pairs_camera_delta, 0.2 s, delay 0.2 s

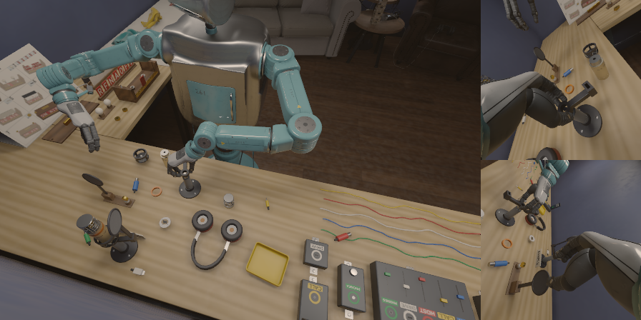R -491 -52 748, -7 86 51, 74 39 -55, 46, tips 15 16 124, 21 77 126, 4 78 126. L -206 42 837, -1 58 82, 99 -13 10, 24, tips 16 -25 125, 21 -64 126, 4 -65 125. Base. Camera 823, 0 -60 -80

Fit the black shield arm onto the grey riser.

R: position x=+0 y=+0 z=+0 grip=+1 thumb thumb_x=+0 thumb_y=+0 thumb_z=+0 index index_x=+0 index_y=+0 index_z=+0 middle middle_x=+0 middle_y=+0 middle_z=+0 | L: position x=+0 y=+2 z=+2 rotation rx=-0.1 ry=+0.0 rz=+0.1 grip=-15 thumb thumb_x=+1 thumb_y=-13 thumb_z=-3 index index_x=-1 index_y=+7 index_z=-2 middle middle_x=+1 middle_y=+5 middle_z=-1 | base forward=+0 left=+0 turn_left=+0.0
